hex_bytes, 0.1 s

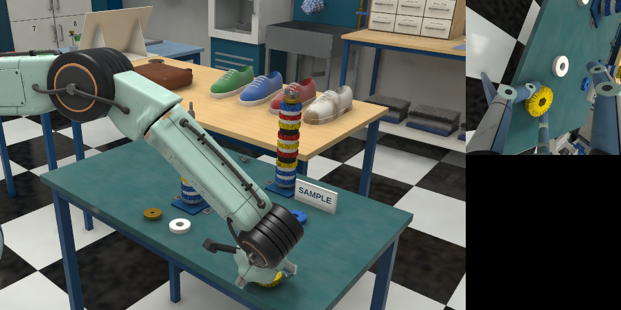R 53 578 744, -4 75 66, 64 -49 60, 88, tips 0 -13 147, 71 41 147, -53 31 147. Base. Camera 612, 1 41 91, 100 -2 0

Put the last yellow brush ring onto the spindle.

8CE88F7B180B80B7EC7BE800800800800800800800800800800800800
